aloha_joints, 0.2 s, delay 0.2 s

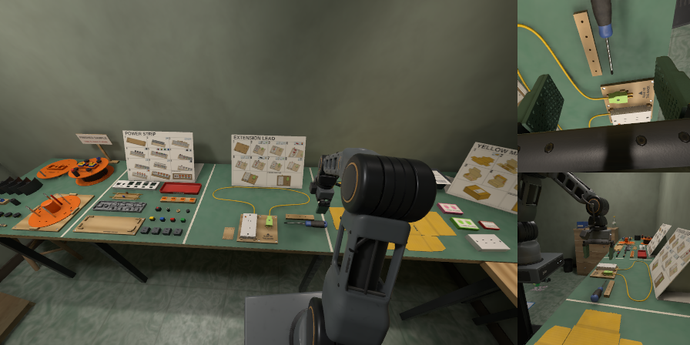R joints 15 22 107 0 52 -99, 478 -115 181, -1 0 -100, -99 11 1, 94. Torso joints 508. Base. Camera 24 162 745, 75 -4 -66, -6 -100 0
[0.268, 0.376, 1.867, -0.001, 0.907, -1.726, 1.00, 0.508, 0.000, 0.000, 0.000]

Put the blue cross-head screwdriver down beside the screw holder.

done
